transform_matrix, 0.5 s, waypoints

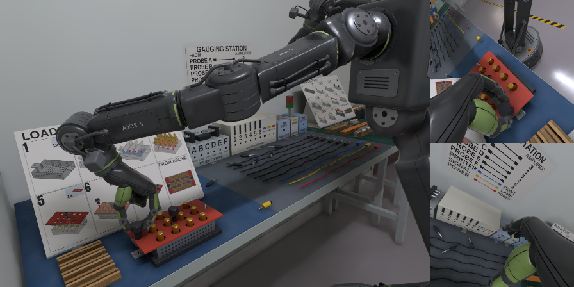R 424 51 362, 0 0 -100, 100 0 0, 96, tips 15 -12 123, 21 106 124, 4 106 125, -13 107 122, -28 104 102. L 96 727 73, -2 17 -99, -6 98 17, 21, tips 14 -29 124, 24 -64 126, 6 -64 125, -10 -42 56, -22 -42 51. Base. Camera -444 750 394, 89 -36 -29, -39 -92 -6
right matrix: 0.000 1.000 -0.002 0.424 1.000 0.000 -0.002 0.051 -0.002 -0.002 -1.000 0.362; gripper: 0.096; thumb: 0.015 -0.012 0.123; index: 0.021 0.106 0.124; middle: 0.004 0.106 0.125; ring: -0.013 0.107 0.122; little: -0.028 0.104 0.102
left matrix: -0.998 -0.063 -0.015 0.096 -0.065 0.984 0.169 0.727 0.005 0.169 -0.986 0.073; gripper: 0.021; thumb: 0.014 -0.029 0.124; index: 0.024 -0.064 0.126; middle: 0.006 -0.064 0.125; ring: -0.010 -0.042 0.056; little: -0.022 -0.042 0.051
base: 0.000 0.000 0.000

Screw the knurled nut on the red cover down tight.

right matrix: 0.000 1.000 -0.002 0.424 1.000 0.000 -0.001 0.051 -0.001 -0.002 -1.000 0.363
left matrix: -0.987 -0.156 -0.030 0.098 -0.159 0.973 0.167 0.727 0.003 0.170 -0.985 0.074; gripper: 0.030; thumb: 0.015 -0.023 0.124; index: 0.024 -0.069 0.126; middle: 0.006 -0.070 0.126; ring: -0.010 -0.041 0.056; little: -0.021 -0.042 0.051
